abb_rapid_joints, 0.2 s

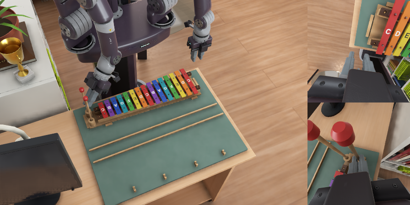R joints -28 -10 71 115 -83 45 174, 291 -244 103, 30 -63 -71, -91 -42 -1, 6. L joints 26 -4 39 129 0 16 -26, 252 281 117, 0 0 -100, 0 -100 0, 25. Torso joints 651. Base. Camera 1063 -299 1189, -51 23 -83, 40 92 1
T_ROB_R: MoveAbsJ [-27.9,-10.3,70.6,114.7,-82.7,45.0,173.7], vmax, fine, tool0;
T_ROB_R: g_MoveTo 5.5;
T_ROB_L: MoveAbsJ [25.6,-4.2,39.4,129.3,0.4,15.7,-25.8], vmax, fine, tool0;
T_ROB_L: g_MoveTo 24.8;
Set_torso [650.9];
Set_base [0.0,0.0,0.0];

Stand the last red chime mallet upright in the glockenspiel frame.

T_ROB_R: MoveAbsJ [-27.7,-10.6,71.2,114.3,-82.8,44.7,173.6], vmax, fine, tool0;
T_ROB_R: g_MoveTo 0.0;
Set_base [-0.1,0.0,0.0];
